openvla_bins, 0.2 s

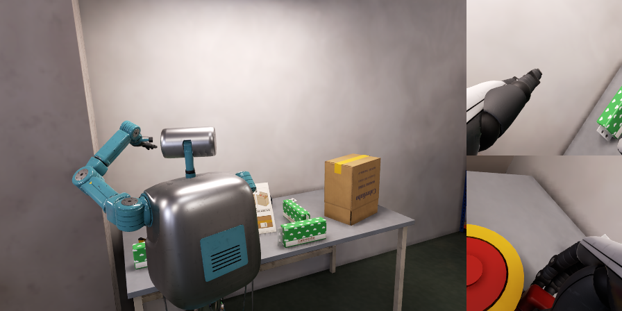R -349 443 1825, 2 98 19, -56 -14 82, 16, tips 13 29 125, 24 60 125, 7 61 125. L -432 22 1560, 5 91 41, 2 40 -91, 30, tips 56 -104 74, 27 -144 96, 4 -153 102. Base. Camera 1607, -5 -98 -21

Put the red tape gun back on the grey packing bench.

130 137 130 123 126 138 4 128 128 128 128 128 128 128 128 128 128 128 128 128 128 128 79 128 128 128 128 128 128 128 128 128 128 128 128
